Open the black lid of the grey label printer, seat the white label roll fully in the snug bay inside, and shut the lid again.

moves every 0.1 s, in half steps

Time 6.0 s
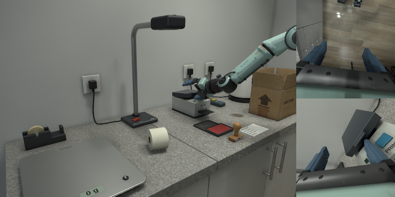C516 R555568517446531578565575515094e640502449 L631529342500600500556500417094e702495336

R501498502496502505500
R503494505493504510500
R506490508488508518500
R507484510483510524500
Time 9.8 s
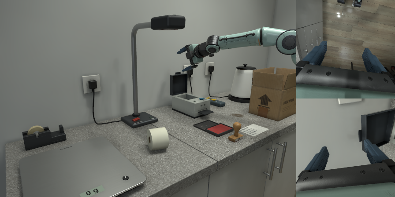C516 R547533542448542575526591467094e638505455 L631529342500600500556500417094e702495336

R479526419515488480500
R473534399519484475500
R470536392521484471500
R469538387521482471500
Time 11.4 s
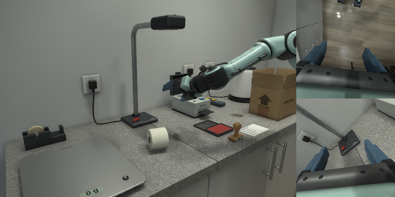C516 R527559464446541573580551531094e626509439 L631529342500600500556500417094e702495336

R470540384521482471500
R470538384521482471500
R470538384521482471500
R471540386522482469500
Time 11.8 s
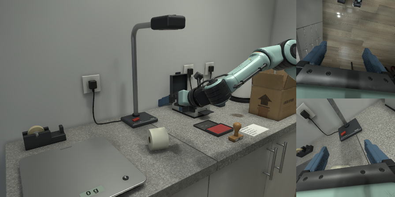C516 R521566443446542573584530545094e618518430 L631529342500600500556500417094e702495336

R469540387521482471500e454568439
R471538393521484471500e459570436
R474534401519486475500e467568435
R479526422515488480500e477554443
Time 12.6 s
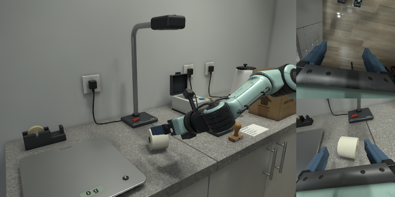C516 R514576416446543572580500560094e608535412 L631529342500600500556500417094e702495336

hold
hold
R495506511
R491514521
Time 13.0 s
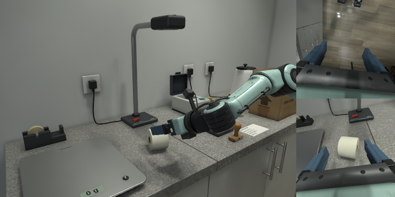C516 R514576416445543572580501560094e608535413 L631529342500600500556500417094e702495336

R482524537502498499500
R475530545
R472528547
R474524540501498502500
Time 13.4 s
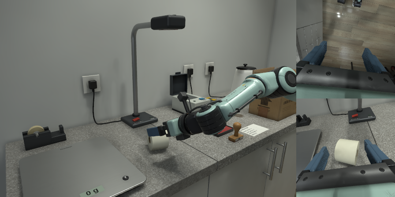C516 R510581424445542572579500561094e607538415 L631529342500600500556500417094e702495336

R481516528
R488512518
R494506509
hold
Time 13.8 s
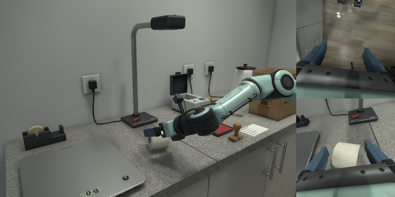C516 R507583428444542572579500561094e606540417 L631529342500600500556500417094e702495336

hold
R500500500500500500460
R500500500500500500460
R500500500500500500460
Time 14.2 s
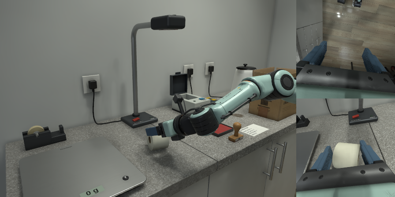C516 R507583428444542572579500561063e606540417 L631529342500600500556500417094e702495336

R499502498499500498460
R499500498499500498490
R499500498500500500490
R499500498500500500490
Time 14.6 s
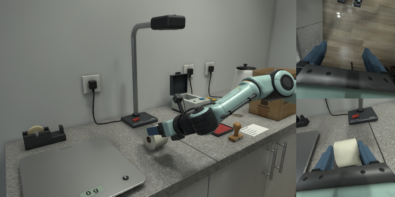C516 R507583428445542572579500561062e606540417 L631529342500600500556500417094e702495336

hold
R500500500
hold
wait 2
R500490500
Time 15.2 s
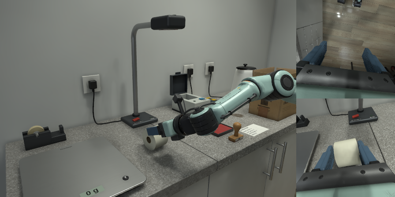C516 R507583428445542572579500561062e606540417 L631529342500600500556500417094e702495336

R501478502
R506458513
R514442530500500500500
R525434553497500500500
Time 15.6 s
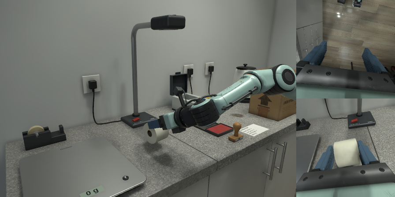C516 R509576431445543572579500561062e607536418 L631529342500600500556500417094e702495336

R536434575496502498500
R545436591495502496500
R548438599494502495500e551424572
R549438600494502495500
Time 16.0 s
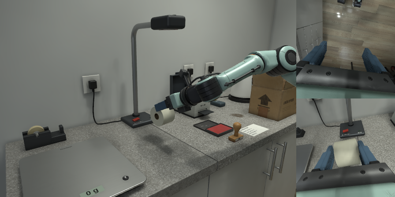C516 R516564447446547570580500561062e615522430 L631529342500600500556500417094e702495336

R549440600495502496500
R548448603495502496500
R551456606495502496500
R553472610494502495500
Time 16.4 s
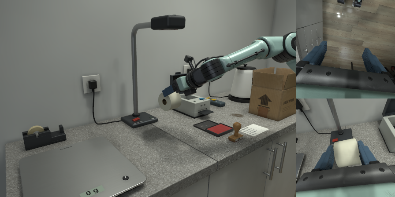C516 R525556466448550569580500560062e626511439 L631529342500600500556500417094e702495336

R554484611494502495500
R556494614494502495500
R555498616495504496500
R555500616494502495500
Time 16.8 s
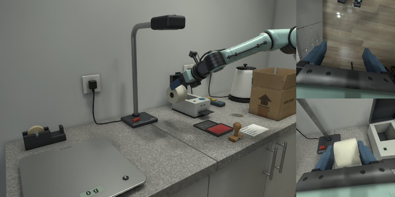C516 R535555486451555568581500559062e635504445 L631529342500600500556500417094e702495336

R555500616494502495500
R556498614494502495500
R556500614495502496500
R556498614495502496500
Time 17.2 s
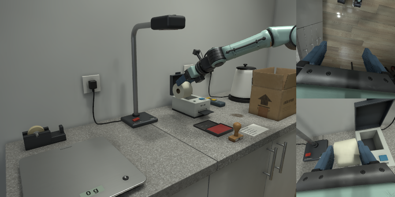C516 R545555507453559566581500558062e641501448 L631529342500600500556500417094e702495336

R555500616494502495500
R553498610494502495500
R549498600495502496500
R539498580496502498500
